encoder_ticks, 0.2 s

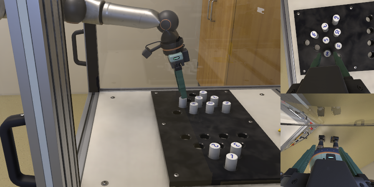R joints 131 6 -84 91 -48 97 -89, 282 39 392, 0 0 -100, 0 -100 0, 80. L joints -5 80 4 61 77 -70 17, 342 720 68, 17 18 -97, 71 -71 -1, 42. Torso joints 347. Camera 834 -23 438, -62 68 -39, 74 67 0
3544,2113,1092,3086,1500,3156,1030,80,1993,2957,2090,2740,2928,1249,2237,42,347

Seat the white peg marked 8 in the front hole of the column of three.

3544,2113,1092,3086,1500,3156,1031,80,2052,2927,2038,2718,2902,1262,2228,42,347
